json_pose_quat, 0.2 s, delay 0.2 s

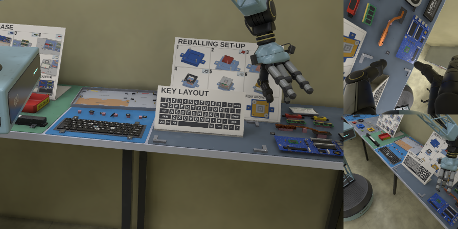R 889 364 142, 25 -27 -93, 13 -94 31, 72, tips 0 -49 176, 30 124 157, 0 46 178, -30 124 157. Camera 330 -729 501, 18 92 -35, 98 -17 6
{"arm": {"position": [0.889, 0.364, 0.142], "rotation": [0.149, 0.979, 0.084, 0.115], "gripper": 0.072, "thumb": [0.000, -0.049, 0.176], "index": [0.030, 0.124, 0.157], "middle": [0.000, 0.046, 0.178], "ring": [-0.030, 0.124, 0.157]}}

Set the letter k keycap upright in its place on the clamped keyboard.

{"arm": {"position": [0.890, 0.347, 0.108], "index": [0.030, 0.125, 0.157], "middle": [0.000, 0.047, 0.178], "ring": [-0.030, 0.125, 0.157]}}
